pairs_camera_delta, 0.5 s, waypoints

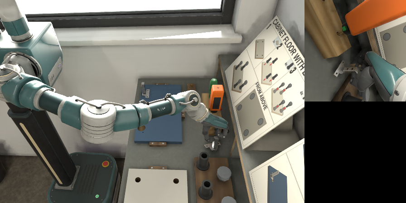R 249 154 942, 15 93 34, 97 -20 13, 5, tips 18 32 107, 18 60 108, 6 45 63, -10 43 55, -22 42 51. Base. Camera 851, -6 -71 -70

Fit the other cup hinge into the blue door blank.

position x=-17 y=-30 z=-23 rotation rx=+0.0 ry=+3.9 rz=+4.4 grip=-5 thumb thumb_x=+0 thumb_y=+6 thumb_z=-3 index index_x=+1 index_y=-9 index_z=-4 middle middle_x=+0 middle_y=+0 middle_z=+0 ring ring_x=+0 ring_y=+0 ring_z=+0 little little_x=+0 little_y=+0 little_z=+0
